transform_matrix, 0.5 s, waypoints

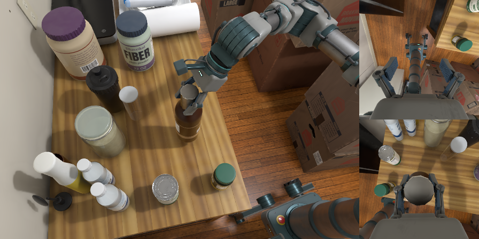R 480 -465 1187, 55 3 -84, 4 -100 0, 46. L 451 -39 1223, 0 0 -100, 0 -100 0, 96. Base. Camera 604 -164 1750, -15 -41 -90, -93 36 -1
right matrix: 0.835 0.042 0.549 0.480 0.033 -0.999 0.025 -0.465 0.550 -0.003 -0.835 1.187; gripper: 0.046
left matrix: 1.000 0.000 -0.003 0.451 0.000 -1.000 0.002 -0.039 -0.003 -0.002 -1.000 1.223; gripper: 0.096
base: 0.000 0.000 0.000

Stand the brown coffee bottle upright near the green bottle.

right matrix: 0.836 0.088 0.541 0.414 0.076 -0.996 0.045 -0.411 0.543 0.003 -0.840 1.162; gripper: 0.036
left matrix: 1.000 0.000 -0.002 0.451 0.000 -1.000 0.002 -0.039 -0.002 -0.002 -1.000 1.223
